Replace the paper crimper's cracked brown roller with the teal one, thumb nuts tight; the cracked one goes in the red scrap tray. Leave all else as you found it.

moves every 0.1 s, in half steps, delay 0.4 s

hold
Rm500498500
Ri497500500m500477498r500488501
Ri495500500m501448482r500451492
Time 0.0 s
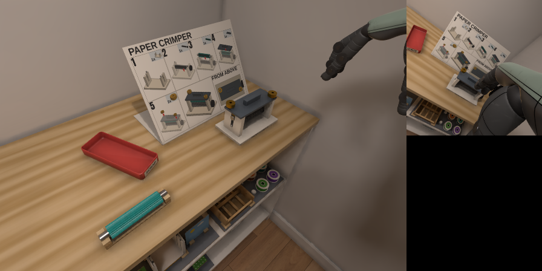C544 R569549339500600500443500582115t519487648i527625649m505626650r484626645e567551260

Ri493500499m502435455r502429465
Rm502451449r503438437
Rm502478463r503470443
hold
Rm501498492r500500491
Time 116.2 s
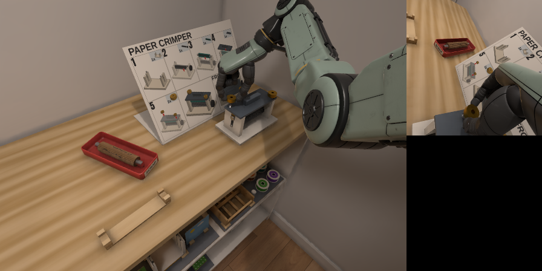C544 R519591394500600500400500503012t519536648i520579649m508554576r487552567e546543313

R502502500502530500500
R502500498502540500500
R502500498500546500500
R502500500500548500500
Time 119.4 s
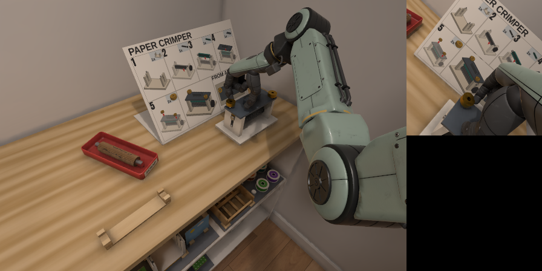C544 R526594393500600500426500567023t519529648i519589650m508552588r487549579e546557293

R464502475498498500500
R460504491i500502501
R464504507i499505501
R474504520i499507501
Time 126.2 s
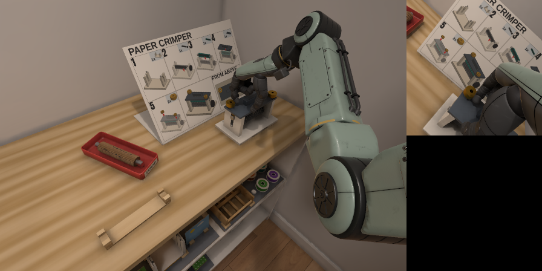C544 R529595389500600501427500568022t519528648i519587650m508552589r487549579e547559289

R481502528i499504501
R493500534i499507501
R507500534i498508501
R521500536i497508501
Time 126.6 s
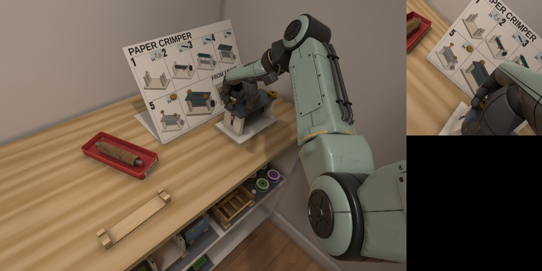C544 R521595384501600500426500567018t519528648i520579649m508552589r487549579e545561285

R534500527
R540500511
R536500493i499496499
R526498478i500495499
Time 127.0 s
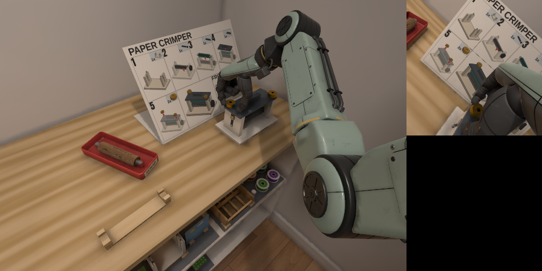C544 R519595390500600500425501566023t519528648i520588651m508552589r487549579e544558290

R513500468i500494499
R499502464i500493499
R481502464i500493499
R467502467i500497500
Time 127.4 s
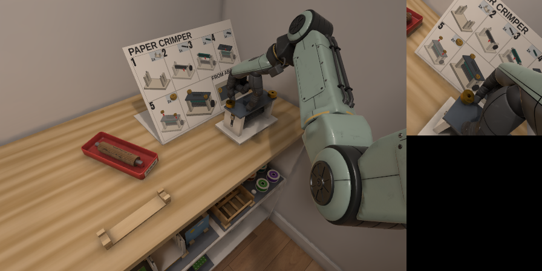C544 R527595392500600500426500567023t519528648i519589650m508552589r487549579e546557292

R460502483
R462504501i499503501
R472502519i499503500
R483500530i498505501
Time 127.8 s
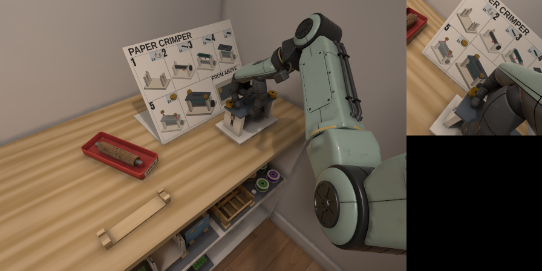C544 R527595385500600501426500568019t519528648i520580649m508552589r487549579e547560286

R489500542i498508501
R493498550i497509501
R501500538i497508501
R502500512i499502500
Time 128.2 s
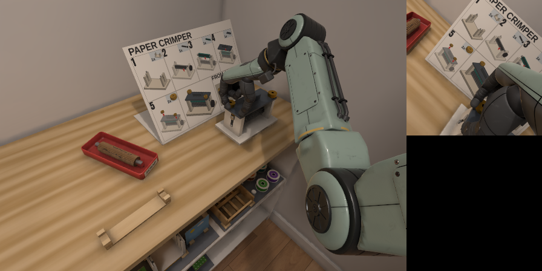C544 R520595386500600500426501567018t519528648i521578649m508552589r487549579e544560286

Ri500499500
Ri500497499
hold
hold
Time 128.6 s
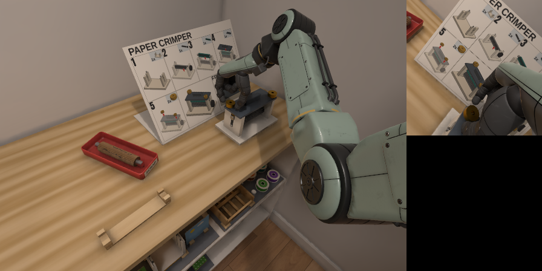C544 R518596394501600499426501567022t519528648i519587651m508552589r487549579e543557293

R500502504i500499500
hold
hold
hold
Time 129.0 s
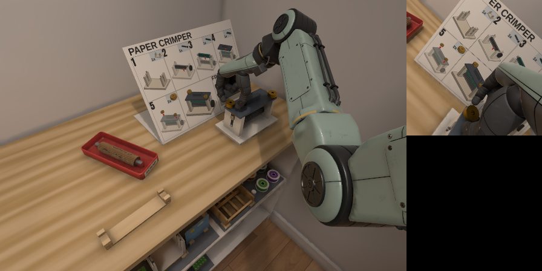C544 R518595393500600500426500567021t519528648i520585650m508552589r487549579e543557293

hold
hold
R500500502500484502500t501499500i500501500
R500500502500468502500
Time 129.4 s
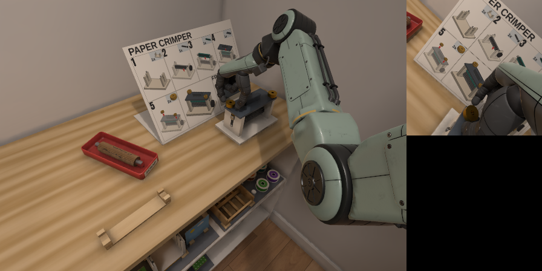C544 R518595393500600500426500567021t519528648i520584650m508552589r487549579e543557293

R500500502500458500500
R498500502500452500500
R500500500500450500500
R500500498500448500500
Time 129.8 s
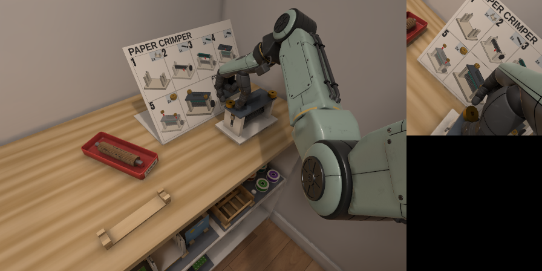C544 R518595394500600500420500560022t519528648i520585650m508552589r487549579e544556294

R500500500498448500500
R500498500498450500500
R500500500500450500500
R500500500500454500500
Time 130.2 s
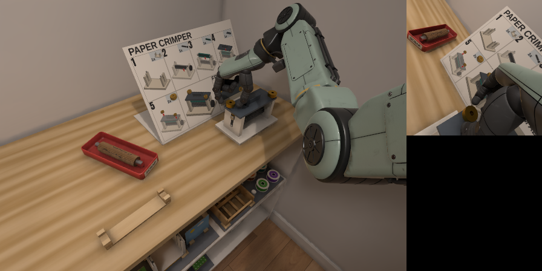C544 R518596394500600501404500527022t520527648i520585650m508552589r487549579e545550304

R498498500498472500500
hold
hold
hold
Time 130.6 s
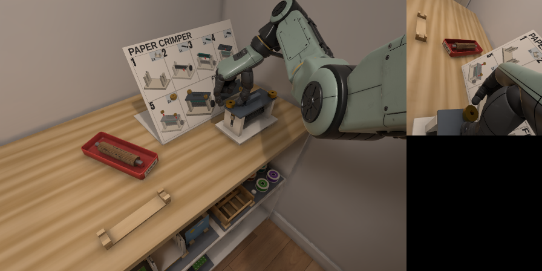C544 R518596394499600501401500488022t520527648i520585650m508552589r487549579e546541315

hold
hold
R502500500
hold
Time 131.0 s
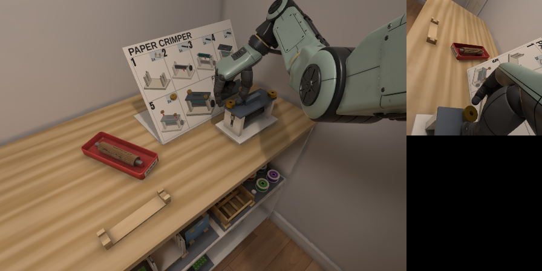C544 R518595394500600500402499480022t520527648i520585650m508552589r487549579e545537319

hold
R500500498
hold
Rt500501500i500499500
Rt499504500i500496500
hold
Ri500495500
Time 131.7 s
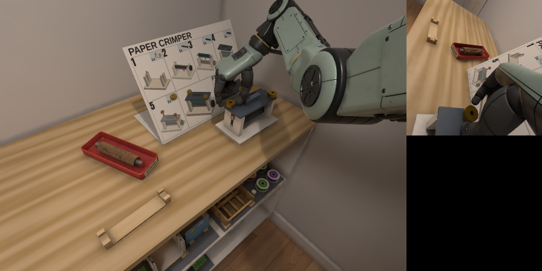C544 R518595393500600500402499481022t520527648i520585650m508552589r487549579e545537319

Rt500503500i500495500
hold
Rt500503500i500495500
Rt500498500i500495500
hold
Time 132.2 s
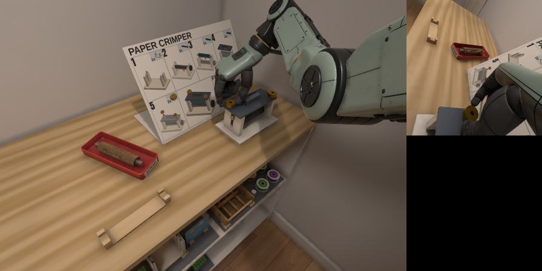C544 R518595393500600500402499481017t519531648i520582650m508552589r487549579e545537319

Rt501503500i501497499
Rt501510498i501491497m500500497r500500498
Rt501516497i502486496m500500496r500500496
R500500500500502500500i502486495
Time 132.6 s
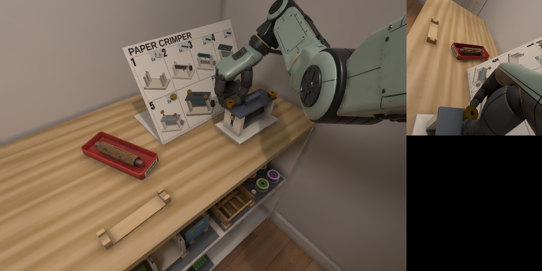C544 R518595393500600500402499481014t519531648i521577650m508552589r487549579e545537319

R500498500502514500500t501515497i502485496m500500496r500500496
R500498500502530500500m500500496r500500497
R500500500500546500500t502515496m500500496r500500497
R500500500500556500500m500500496r500501497
R502500500500560500500
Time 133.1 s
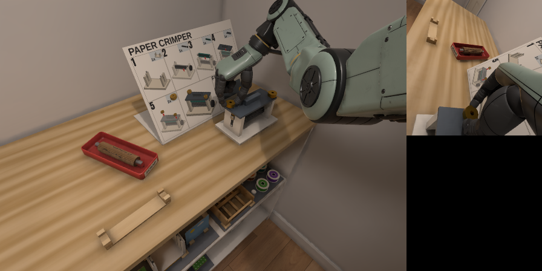C544 R518595394500600500402500481011t519533648i521575650m508553586r487549576e545537319

R502500500500562500500m500500496r500501497
R500500500502562500500
R500500500502560500500m500501497r500501497
R502500500500560500500
